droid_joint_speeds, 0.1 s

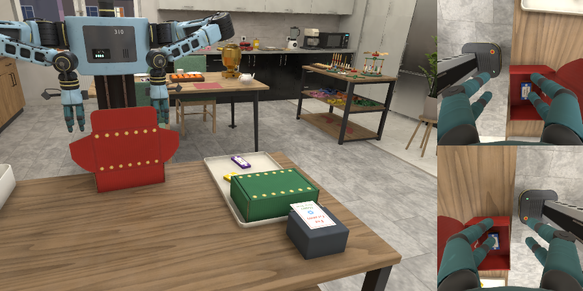R joints 100 51 -114 132 83 -74 -100, 339 -152 1006, 0 -1 -100, -100 -1 0, 52, tips 19 -34 131, 19 34 131, -19 35 131, -19 -34 131. L joints 107 48 -122 132 86 -68 -98, 340 148 1006, 0 0 -100, 100 0 0, 64, tips 19 40 131, 19 -40 131, -19 -40 131, -19 39 131. Torso joints 805. Base. Camera 1457 -15 1371, -86 32 -40, 34 94 2

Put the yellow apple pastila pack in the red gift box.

[0.00, -0.05, 0.01, -0.01, 0.01, -0.01, 0.03, 0.53, 0.000, 0.000, 0.000, 0.000, 0.000, 0.000, 0.000, 0.000, 0.000, 0.000, 0.000, 0.000, 0.00, 0.04, -0.02, 0.01, -0.01, 0.01, -0.03, 0.42, 0.000, 0.000, 0.000, 0.000, 0.000, 0.000, 0.000, 0.000, 0.000, 0.000, 0.000, 0.000, 0.000, 0.000, 0.024, 0.00]
